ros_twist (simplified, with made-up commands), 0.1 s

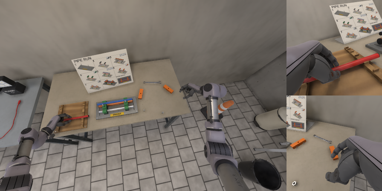R 591 -293 153, -16 48 -86, 98 18 -9, 26, tips 15 18 124, 23 74 126, 5 43 74, -11 40 66, -27 38 59. L 440 572 26, 35 -41 -84, -94 -17 -31, 10, tips 15 -34 124, 21 -59 125, 5 -59 125, -11 -40 65, -27 -38 59. Base. Head 0 63. Camera 223 0 853, 45 0 -89, 0 -100 0

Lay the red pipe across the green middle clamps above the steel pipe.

right_twist: {linear: {x: 0.000, y: 0.000, z: 0.000}, angular: {x: 0.00, y: 0.00, z: 0.00}}
right_gripper: {position: 0.026}
right_thumb: {thumb_x: 0.000, thumb_y: 0.000, thumb_z: 0.000}
right_index: {index_x: 0.000, index_y: 0.000, index_z: 0.000}
right_middle: {middle_x: 0.000, middle_y: 0.000, middle_z: 0.000}
right_ring: {ring_x: 0.000, ring_y: 0.000, ring_z: 0.000}
right_little: {little_x: 0.000, little_y: 0.000, little_z: 0.000}
left_twist: {linear: {x: 0.004, y: 0.011, z: 0.038}, angular: {x: 0.00, y: 0.00, z: 0.00}}
left_gripper: {position: 0.000}
left_thumb: {thumb_x: 0.000, thumb_y: 0.000, thumb_z: 0.000}
left_index: {index_x: 0.000, index_y: 0.000, index_z: 0.000}
left_middle: {middle_x: 0.000, middle_y: 0.000, middle_z: 0.000}
left_ring: {ring_x: 0.000, ring_y: 0.000, ring_z: 0.000}
left_little: {little_x: 0.000, little_y: 0.000, little_z: 0.000}
cmd_vel: {linear: {x: 0.000, y: 0.000}, angular: {z: 0.00}}
head: {pan: 0.00, tilt: 0.00}
